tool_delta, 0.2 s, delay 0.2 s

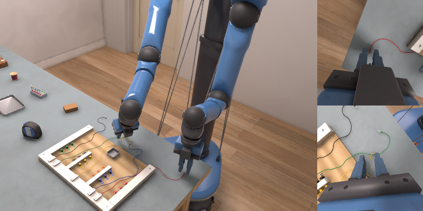R -107 782 881, -19 88 43, 91 0 41, 26. L 143 787 707, -4 99 -13, -93 1 37, 18. Camera 821, 3 58 81, 100 -6 0

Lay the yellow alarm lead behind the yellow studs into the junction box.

R500501524498496505487 L503501521500495497498
